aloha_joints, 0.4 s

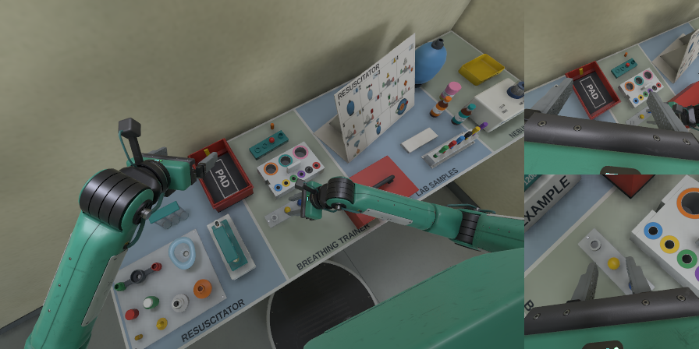R joints 10 23 -49 112 -154 66 -7, 438 2 71, 30 49 -82, 87 -50 1, 42. L joints 39 56 -27 130 -115 74 23, 550 227 422, 59 -44 -68, -55 -83 7, 110. Torso joints 818. Base. Camera 234 160 895, 39 -12 -91, -40 -92 -5
[0.673, 0.985, -0.467, 2.274, -2.010, 1.283, 0.394, 1.00, 0.174, 0.396, -0.848, 1.959, -2.680, 1.148, -0.129, 0.38, 0.818, 0.000, 0.000, 0.000]

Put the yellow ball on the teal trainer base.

[0.673, 0.985, -0.467, 2.274, -2.010, 1.283, 0.394, 1.00, 0.178, 0.370, -0.866, 1.866, -2.679, 1.086, -0.157, 0.38, 0.818, 0.000, 0.000, 0.000]
